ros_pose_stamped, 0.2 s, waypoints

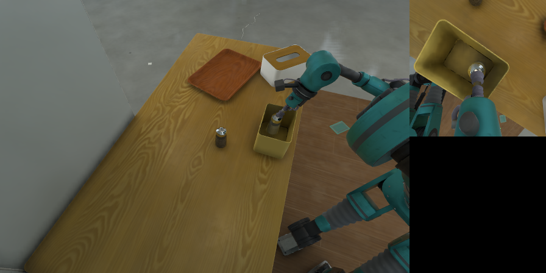R 130 -413 93, 44 -8 -90, 2 -99 10, 0. Camera 516 -80 638, -20 -54 -82, -92 40 -4
pose: {position: {x: 0.1300, y: -0.4129, z: 0.0930}, orientation: {x: 0.973, y: 0.021, z: 0.223, w: 0.048}}
gripper: {position: 0.0000}

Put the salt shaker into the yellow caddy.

pose: {position: {x: 0.1300, y: -0.4129, z: 0.0850}, orientation: {x: 0.973, y: 0.020, z: 0.224, w: 0.048}}
gripper: {position: 0.0400}
